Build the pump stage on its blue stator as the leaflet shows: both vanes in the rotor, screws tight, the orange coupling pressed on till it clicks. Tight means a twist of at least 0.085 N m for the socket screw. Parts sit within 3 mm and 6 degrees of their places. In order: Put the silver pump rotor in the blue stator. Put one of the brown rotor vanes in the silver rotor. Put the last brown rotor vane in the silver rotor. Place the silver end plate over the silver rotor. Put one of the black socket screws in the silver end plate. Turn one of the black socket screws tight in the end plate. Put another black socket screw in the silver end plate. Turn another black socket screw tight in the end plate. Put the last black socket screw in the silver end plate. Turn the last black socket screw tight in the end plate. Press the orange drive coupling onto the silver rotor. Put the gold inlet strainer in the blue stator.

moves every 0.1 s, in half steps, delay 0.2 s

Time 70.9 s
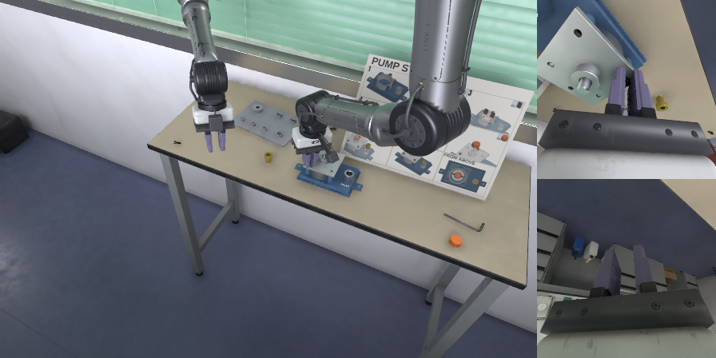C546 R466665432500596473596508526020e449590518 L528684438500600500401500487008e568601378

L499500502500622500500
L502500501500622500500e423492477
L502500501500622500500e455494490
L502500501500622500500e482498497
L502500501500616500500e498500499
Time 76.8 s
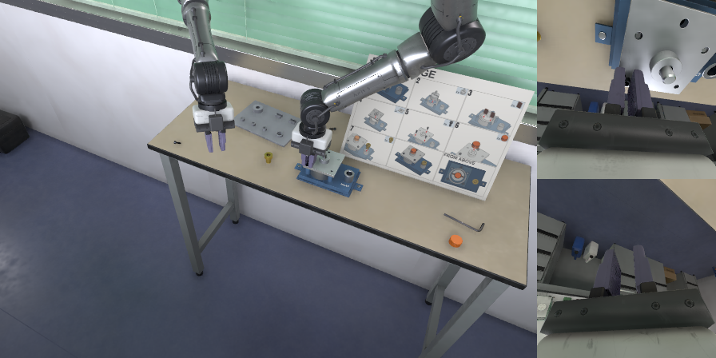C546 R466665432500596473596508526020e449590518 L528685438500600500584500446009e592587432

L499500502500620500500
L499500502500620500500
L499500502500620500500
L499500502500618500500
L499500502500620500500e465518424
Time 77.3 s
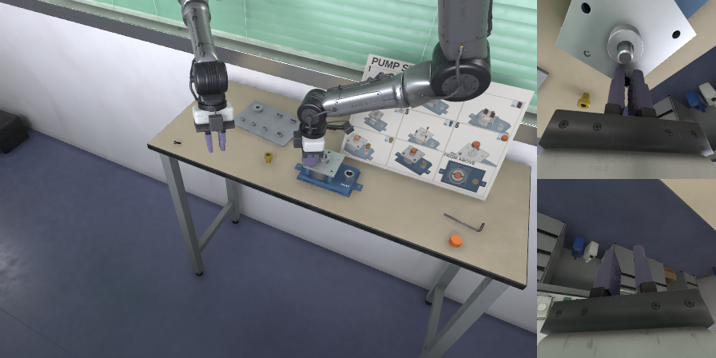C546 R466665432500596473596508526020e449590518 L528685438500600500493500400009e591594410

L499500502500620500500
L499500502500620500500
L499500502500620500500
L499500502500620500500
L499500502500620500500
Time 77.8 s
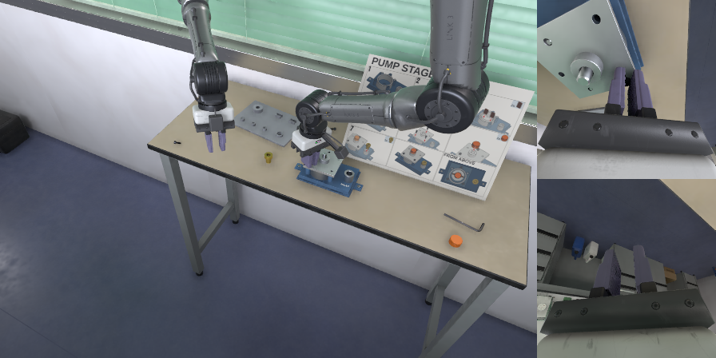C546 R466665432500596473596508526020e449590518 L528685438500600500410500457009e582599391

L499500502500620500500e436506445
L499500502500620500500
L499500502500620500500
L499500502500620500500
L499500502500618500500
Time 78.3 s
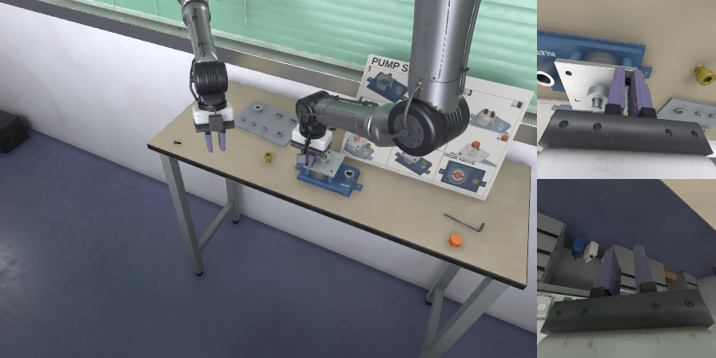C546 R466665432500596473596508526020e449590518 L528685438500600500419500559009e568601377

L499500502500620500500
L500500500498620499500e438494483
L500500500498620499500e469498493
L500500500500620500500e482498497
L500500500500594500500
